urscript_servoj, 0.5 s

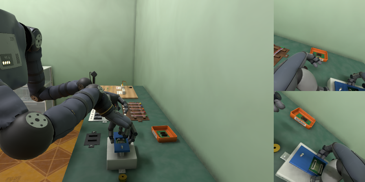R joints 52 18 -80 101 19 -83 75, 507 13 74, 0 0 -100, 100 8 0, 50, tips 14 12 124, 24 78 125, 7 78 125, -10 42 56, -22 41 51. L joints -11 27 -9 127 17 -48 74, 486 168 137, 40 -69 -60, -87 -50 0, 64, tips 15 -7 125, 24 -86 126, 6 -86 125, -10 -40 66, -21 -39 59. Torso joints 754. Base. Camera 519 -660 446, 6 97 -24, 100 -5 4
servoj([0.9134, 0.3202, -1.3966, 1.7614, 0.3314, -1.4503, 1.3076]) # right
rq_move(121) # right
set_thumb([0.014, 0.012, 0.124]) # right
set_index([0.024, 0.078, 0.125]) # right
set_middle([0.007, 0.078, 0.125]) # right
set_ring([-0.010, 0.042, 0.056]) # right
set_little([-0.022, 0.041, 0.051]) # right
servoj([-0.1838, 0.4651, -0.1572, 2.2082, 0.3013, -0.8383, 1.2996]) # left
rq_move(84) # left
set_thumb([0.015, -0.007, 0.125]) # left
set_index([0.024, -0.086, 0.126]) # left
set_middle([0.006, -0.086, 0.125]) # left
set_ring([-0.010, -0.040, 0.066]) # left
set_little([-0.021, -0.039, 0.059]) # left
set_torso([0.754])
set_base([0.000, 0.000, 0.0000])

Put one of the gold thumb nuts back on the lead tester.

servoj([0.9106, 0.3201, -1.3976, 1.7594, 0.3278, -1.4467, 1.3085]) # right
rq_move(158) # right
set_thumb([0.015, 0.018, 0.124]) # right
set_index([0.024, 0.075, 0.125]) # right
set_middle([0.007, 0.075, 0.125]) # right
set_ring([-0.010, 0.042, 0.057]) # right
set_little([-0.021, 0.041, 0.051]) # right
servoj([-0.1845, 0.4656, -0.1568, 2.2081, 0.3016, -0.8372, 1.2994]) # left
rq_move(104) # left
set_thumb([0.015, -0.011, 0.125]) # left
set_index([0.024, -0.082, 0.126]) # left
set_middle([0.006, -0.081, 0.125]) # left
set_ring([-0.010, -0.041, 0.066]) # left
set_base([0.000, 0.000, -0.0003])
